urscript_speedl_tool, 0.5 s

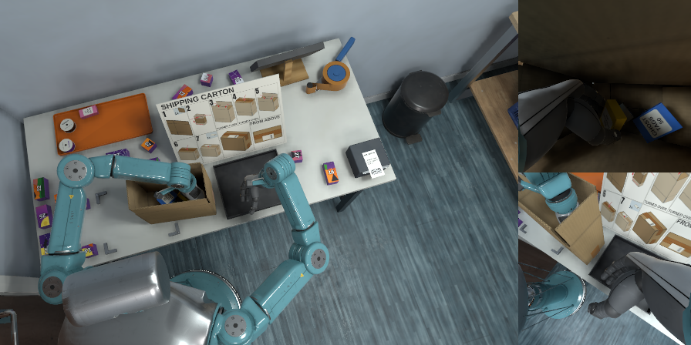R -47 1243 278, -22 69 -69, -37 59 72, 53, tips 15 13 124, 21 81 125, 4 81 125. L -264 1352 345, -39 86 34, -71 -52 48, 44, tips 15 -15 124, 21 -74 126, 4 -74 125. Base. Camera 2226, -1 96 30, 100 1 0

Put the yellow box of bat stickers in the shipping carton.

speedl(in_tool([0.000, 0.000, 0.000, 0.00, 0.00, 0.00]), a=5) # right
rq_move(115) # right
set_thumb([0.000, 0.000, 0.000]) # right
set_index([0.000, 0.000, 0.000]) # right
set_middle([0.000, 0.000, 0.000]) # right
speedl(in_tool([-0.007, 0.090, -0.145, 0.00, 0.00, 0.00]), a=5) # left
rq_move(57) # left
set_thumb([-0.001, 0.033, 0.000]) # left
set_index([0.000, -0.040, -0.001]) # left
set_middle([0.000, -0.036, 0.000]) # left
set_base([0.000, 0.000, 0.000])
